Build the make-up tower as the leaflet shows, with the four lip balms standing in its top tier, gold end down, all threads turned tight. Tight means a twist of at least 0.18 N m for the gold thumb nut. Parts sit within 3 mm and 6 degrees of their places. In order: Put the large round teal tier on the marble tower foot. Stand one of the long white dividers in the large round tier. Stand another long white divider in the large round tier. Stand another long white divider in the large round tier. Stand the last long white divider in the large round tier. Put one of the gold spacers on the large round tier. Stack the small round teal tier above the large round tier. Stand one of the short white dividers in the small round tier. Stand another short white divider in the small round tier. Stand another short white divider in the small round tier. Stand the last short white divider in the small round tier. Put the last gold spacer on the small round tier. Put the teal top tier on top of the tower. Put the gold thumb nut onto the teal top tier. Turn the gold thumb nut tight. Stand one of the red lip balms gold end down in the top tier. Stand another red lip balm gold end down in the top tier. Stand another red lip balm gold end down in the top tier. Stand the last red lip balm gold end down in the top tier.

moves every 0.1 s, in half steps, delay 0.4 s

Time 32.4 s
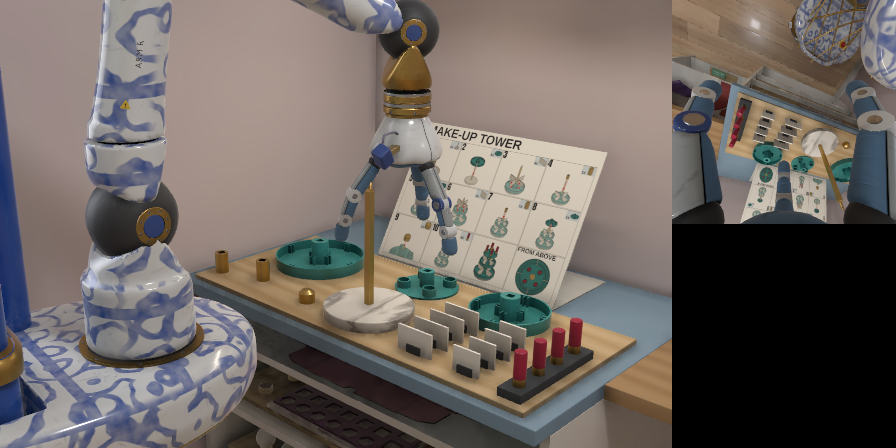C518 R523583517501600499439501579142t500418647i571541647m429541647e446492510

hold
R500494500
R500480500e500482500
R500464500e500464500
R500452500e500454500
R500448500e498456498
R500450500e498456498
R500462500e502456502
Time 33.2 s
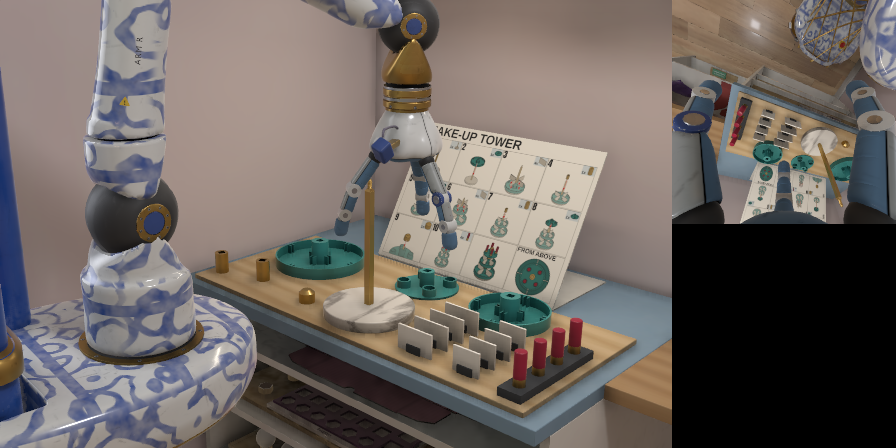C518 R523580517501600499439501579142t500418647i571541647m429541647e446491510

R500482500e506468504
hold
hold
R500498500
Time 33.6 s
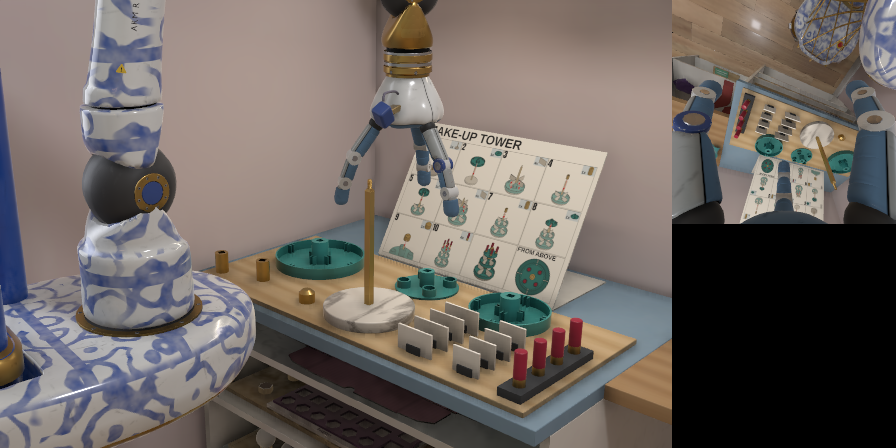C518 R523570517501600500439501579142t500418647i571541647m429541647e446482510

hold
Rt500501500i499500500m501500500
R498490504t500507500i494497500m506497500
R494478510t500512500i490494500m510494500
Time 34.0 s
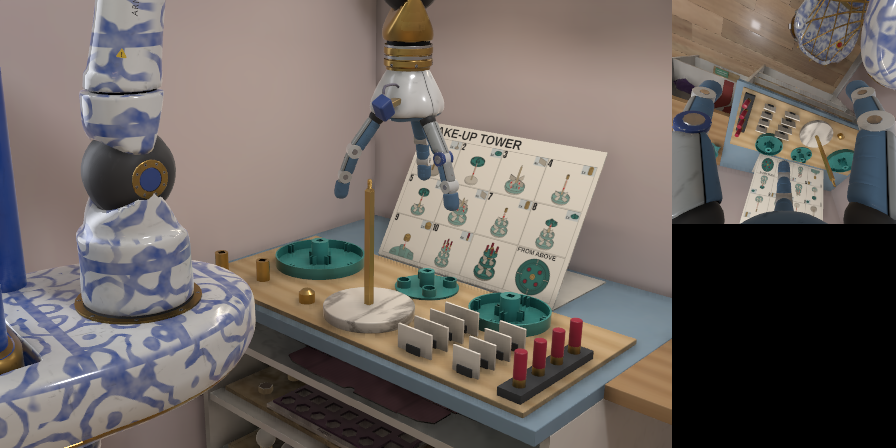C518 R523569517501600500439501579142t500418647i571541647m429541647e447478510

R486476528504502502500t500511500i490494500m510494500
R476484550506504504500t500509499i491495499m509495499
R467502572508506506500t500506500i491495500m509495500
R459518588510508508500t500505500i491494500m509494500
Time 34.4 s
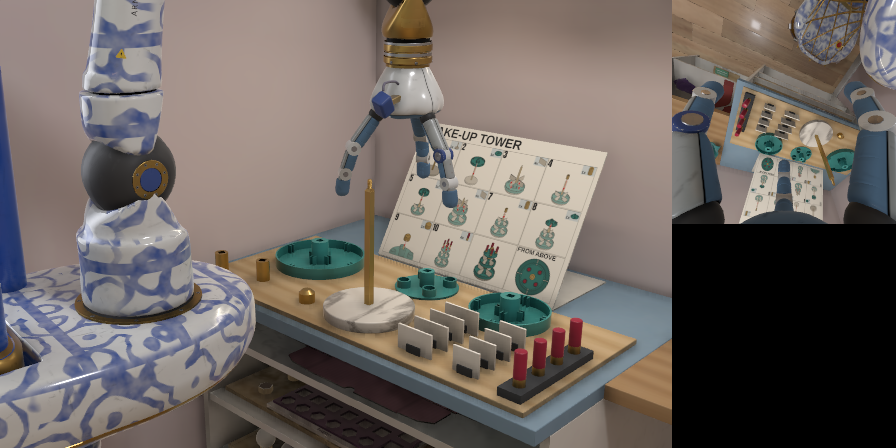C518 R523567517501600499439501579139t500422647i567539647m433539647e446478510

R457530594510508508500t500505500i490494500m510494500
R457538596512508508500t500507500i490494500m510494500
R457542596512508508500t500508500i490494500m510494500
R457544594512508508500t500508500i490494500m510494500
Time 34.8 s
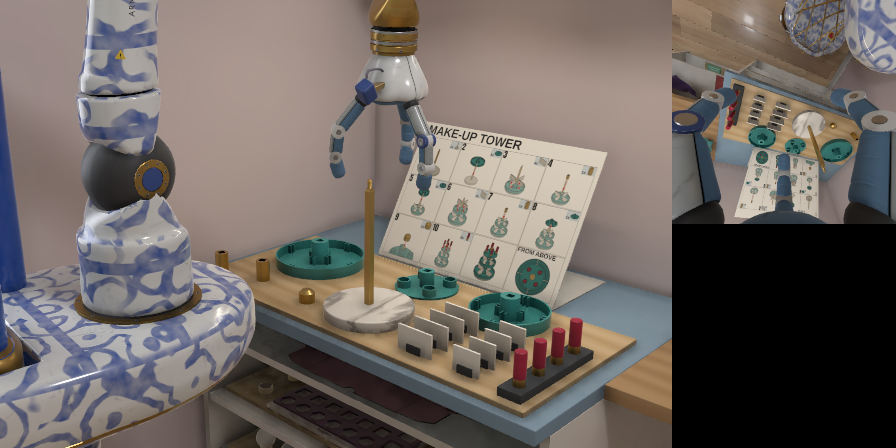C518 R517566529498600504442496581113t500434647i555532647m445532647e443478509

R459544594512508508500t500508500i490494500m510494500
R461544596512508506500t500508500i490494500m510494500
R461546596512508506500t500509500i495498500m505498500
R463546596514508506500t500510500i495498500m505497500
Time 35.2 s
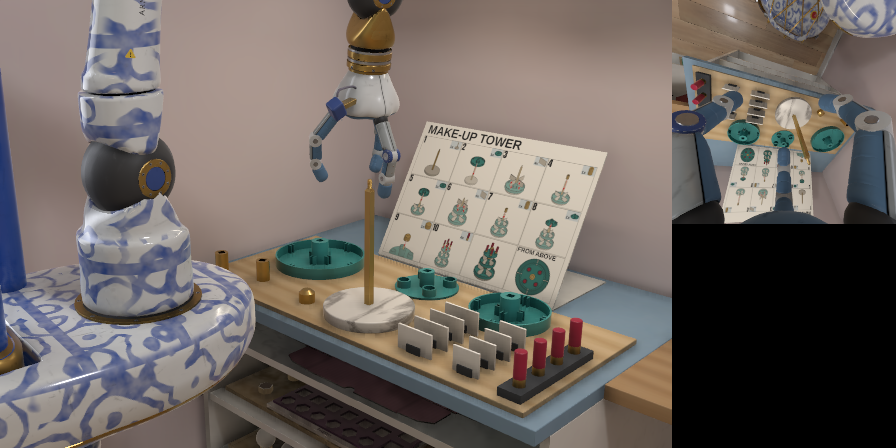C518 R508574549493599511447487584090t500442647i544525647m456525647e445478512

R465546598514508506500t500512500i497499500
R469546598514508506500t500503500i494496499m506496499
R473546600512508504500t500501500i499499500m501499500
R479546600512508504500t500504500
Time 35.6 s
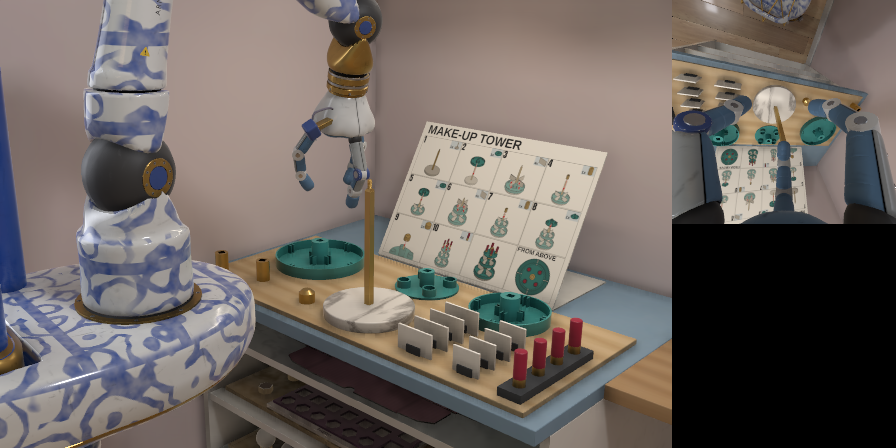C518 R500583569489598519453478585069t500452647i534520647m466520647e448479519

R481546602514508506500t500510498i491495497m509495497
R485546602514508506500t500501500i501500500m499501500e525530568
R491544604514508504500t500501500
R495544606514508502500
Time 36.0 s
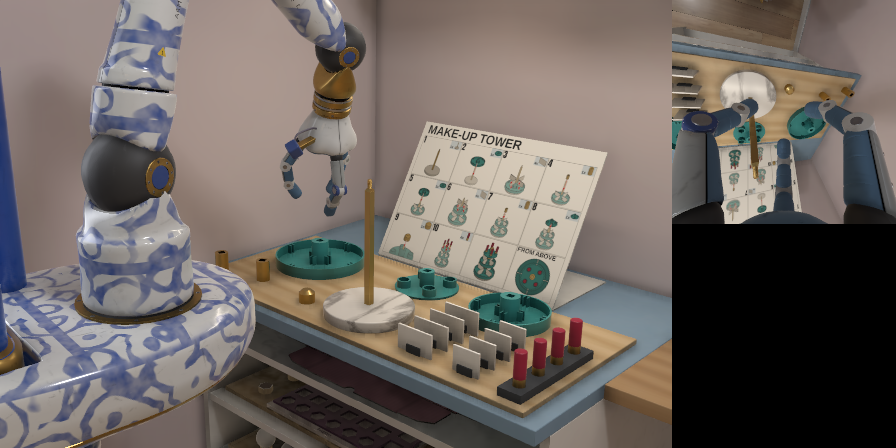C518 R493593590487595527458469586059t500458647i530518647m470517647e453482530

R499544604514508504500
R501544604514508504500i501501500
R503544604514508504500
R507546604514508502500
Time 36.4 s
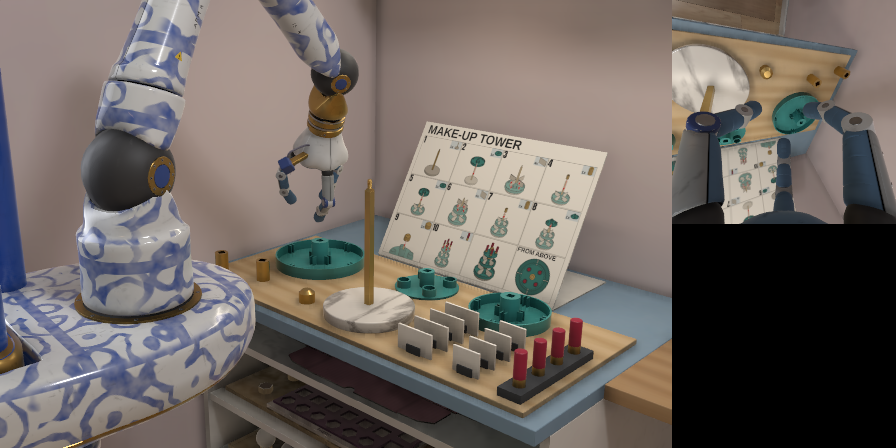C518 R490602612484592536464461585055t500463646i530517646m470517646e459488544

R509550602514508502500
R509552600514508502500
R509556592514508502500e524572552
R511558578512508502500
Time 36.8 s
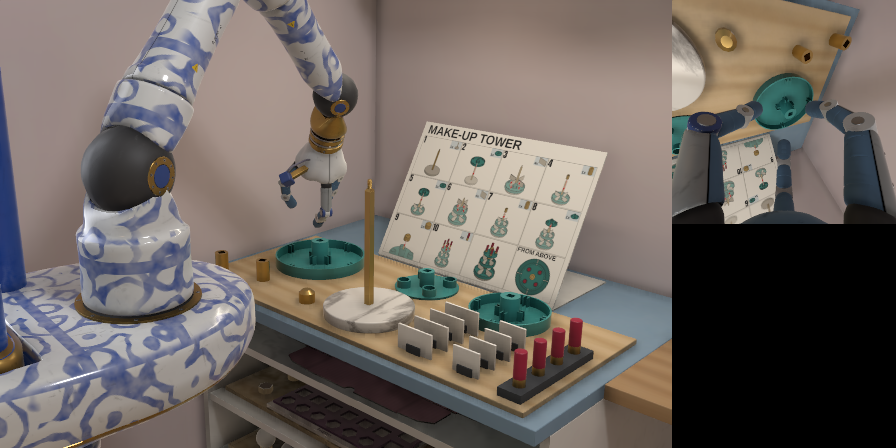C518 R490611634483588544470453583057t500464647i532518647m468518647e465498557

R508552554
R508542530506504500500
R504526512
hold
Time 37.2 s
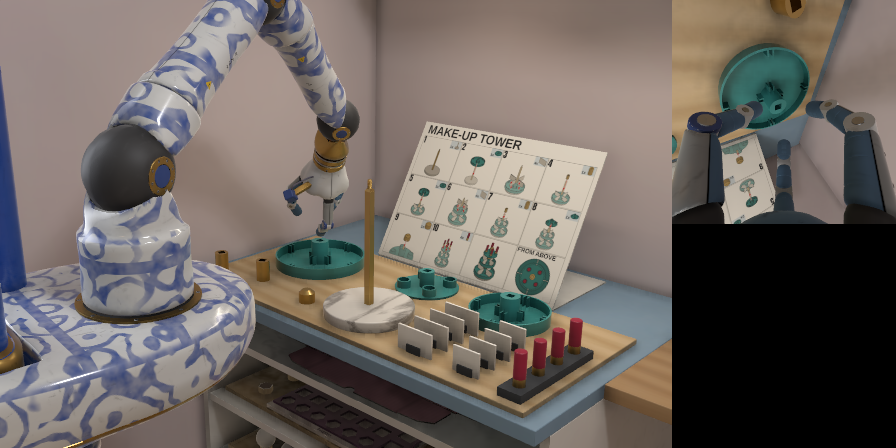C518 R492622654484584552475445580057t500464647i532518647m468518647e470512569

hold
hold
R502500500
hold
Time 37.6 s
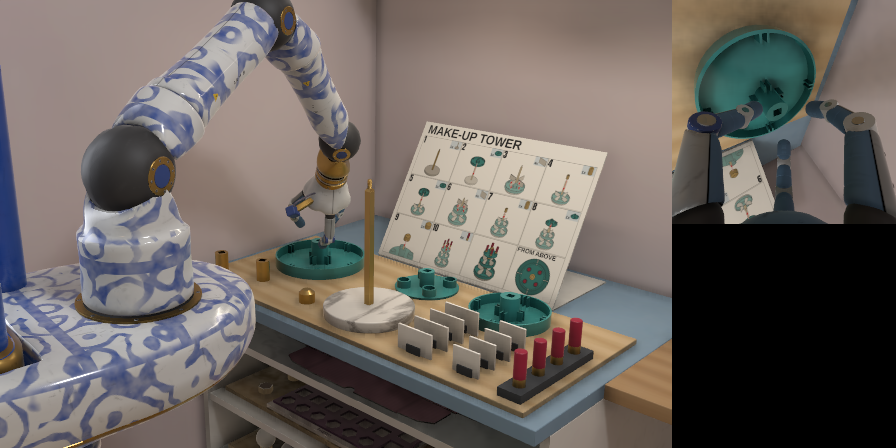C518 R493629660484582555477443579057t500464647i532518647m468518647e474522574

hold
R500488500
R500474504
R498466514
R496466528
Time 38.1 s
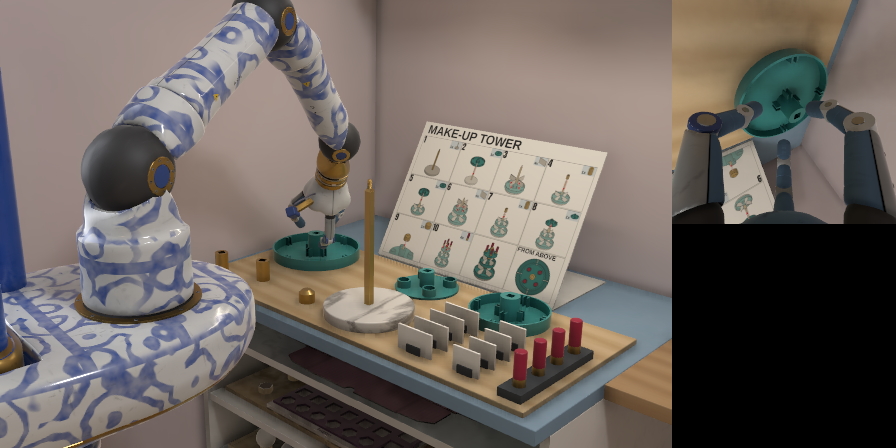C518 R493629660485582555477443579057t500464647i532518647m468518647e474522574

R496478542500502500500
R496494546
R496516542500502498500
R496528534
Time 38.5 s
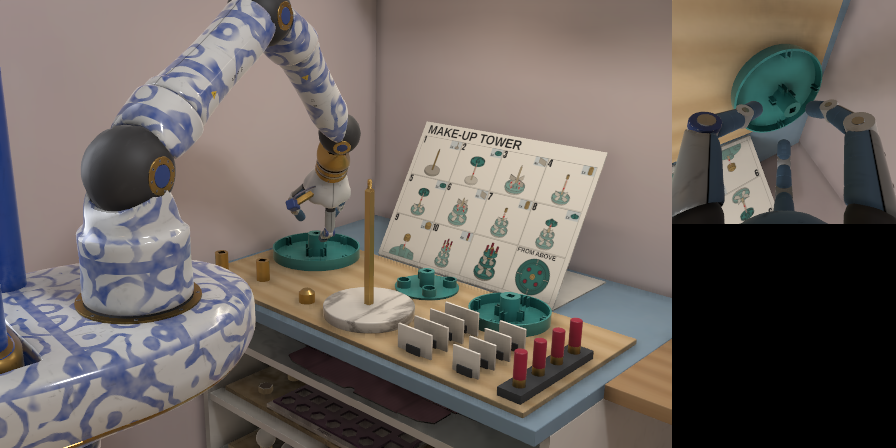C518 R493625661485582555478443579057t500464647i532518647m468518647e472520573

R498532520500502500500
R500526508
R500514502
R500504500
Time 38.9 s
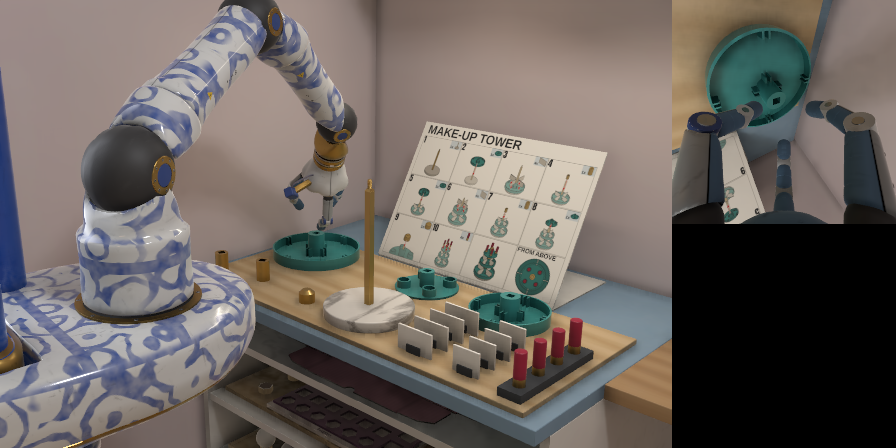C518 R492624670486582555478443579057t500464647i532518647m468518647e468524578

hold
hold
hold
R500512500
